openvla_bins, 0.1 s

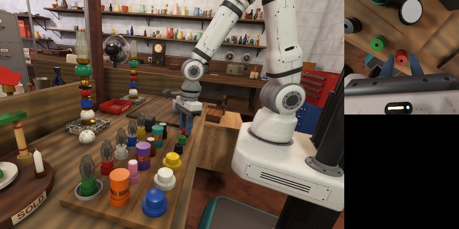R 50 58 680, -8 94 34, -44 -34 83, 34. Camera 340, 9 -93 -35

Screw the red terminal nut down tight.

128 128 128 132 90 114 79
